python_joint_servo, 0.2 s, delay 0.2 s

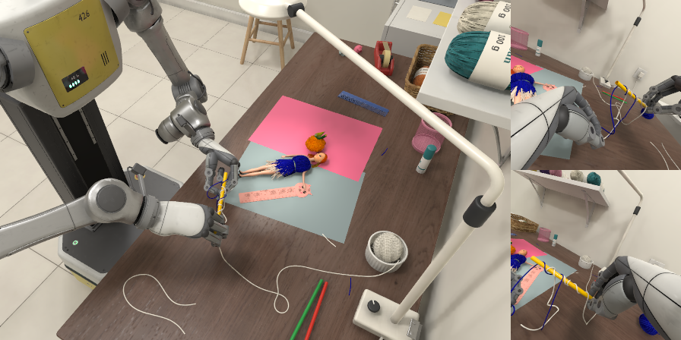R joints 44 71 -63 127 18 -39 82, 619 -187 128, 24 34 -91, 92 23 33, 3, tips 17 41 134, 25 60 135, 7 61 135, -11 56 132. L joints 14 14 -50 120 -15 -60 107, 546 -64 67, 30 -81 -50, -94 -35 0, 0, tips 19 -46 121, 20 -56 122, 7 -48 68, -11 -47 60. Torso joints 625. Camera 904 -530 833, -31 58 -76, 88 48 0
right.servo_j([0.768, 1.237, -1.095, 2.208, 0.323, -0.686, 1.435])
right.gripper.move(0.003)
right.move_thumb(0.017, 0.041, 0.134)
right.move_index(0.025, 0.060, 0.135)
right.move_middle(0.007, 0.061, 0.135)
right.move_ring(-0.011, 0.056, 0.132)
left.servo_j([0.251, 0.252, -0.878, 2.095, -0.264, -1.040, 1.875])
left.gripper.move(0.000)
left.move_thumb(0.019, -0.046, 0.121)
left.move_index(0.020, -0.056, 0.122)
left.move_middle(0.007, -0.048, 0.068)
left.move_ring(-0.011, -0.047, 0.060)
torso.move(0.625)

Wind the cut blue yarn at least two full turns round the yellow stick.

right.servo_j([0.768, 1.236, -1.095, 2.208, 0.322, -0.687, 1.435])
right.gripper.move(0.000)
right.move_thumb(0.012, 0.055, 0.129)
right.move_index(0.024, 0.052, 0.132)
right.move_middle(0.006, 0.055, 0.132)
left.servo_j([0.245, 0.245, -0.889, 2.111, -0.270, -1.055, 1.871])
left.move_thumb(0.021, -0.070, 0.109)
left.move_index(0.025, -0.034, 0.108)
left.move_middle(0.007, -0.048, 0.069)
left.move_ring(-0.011, -0.046, 0.061)
